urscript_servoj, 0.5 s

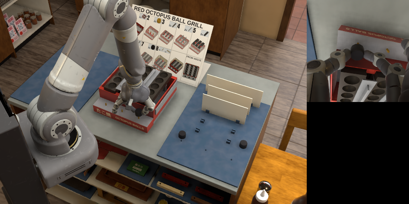R joints -3 32 17 134 -40 12 -78, 442 145 942, 11 8 -99, -61 79 0, 23, tips 0 -26 175, 30 95 176, 0 21 177, -30 95 176. Torso joints 884. Base. Camera -112 -831 2146, 38 58 -72, 84 -55 -1
servoj([-0.0509, 0.5505, 0.3012, 2.3404, -0.6931, 0.2064, -1.3574])
rq_move(216)
set_thumb([0.000, -0.026, 0.175])
set_index([0.030, 0.095, 0.176])
set_middle([0.000, 0.021, 0.177])
set_ring([-0.030, 0.095, 0.176])
set_torso([0.884])
set_base([0.000, 0.000, 0.0000])

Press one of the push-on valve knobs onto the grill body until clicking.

servoj([-0.1059, 0.5684, 0.2455, 2.3410, -0.7059, 0.1632, -1.3174])
rq_move(240)
set_thumb([0.000, 0.002, 0.162])
set_middle([0.000, -0.021, 0.154])
set_base([0.000, 0.000, -0.0001])
